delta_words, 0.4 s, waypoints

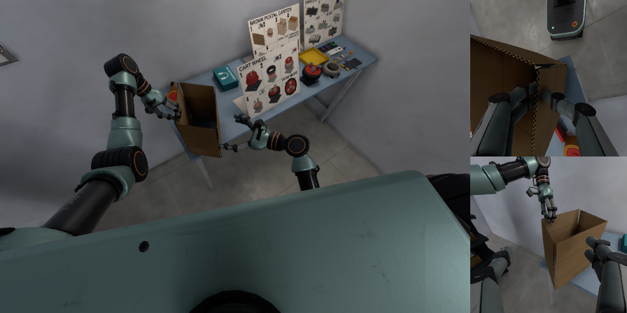R -15 499 338, -88 26 40, 41 0 91, 115, tips 0 -66 146, 12 66 147, -12 66 147. L -261 558 449, 39 92 -7, -92 38 -13, 0, tips 0 -1 141, 12 -18 146, -12 -18 147. Base. Camera 814, 0 90 43, 100 0 0

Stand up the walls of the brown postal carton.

R right 0 open 11t500490499i500508499m500508500 L right 0 open 39t500530503i500482500m500483499 B500500500
